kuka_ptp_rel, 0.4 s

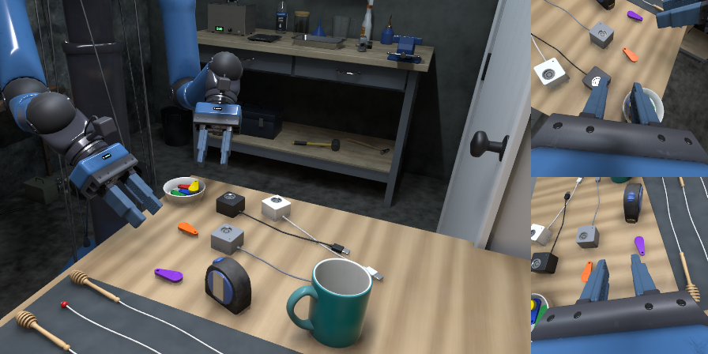R joints -8 27 80 28 -64 145, 716 -27 81, 58 51 -63, 66 -75 0, 36. L joints 1 6 115 23 -80 154, 588 140 95, 63 -37 -69, -50 -87 0, 36. Torso joints 667. Camera 1348 -133 462, -79 41 -45, 44 90 5

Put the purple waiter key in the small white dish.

R: PTP_REL {A1 -2.17, A2 11.31, A3 -23.47, A4 -2.88, A5 16.59, A6 3.22}
L: PTP_REL {A1 3.87, A2 1.99, A3 -2.79, A4 2.55, A5 -0.22, A6 -3.70}
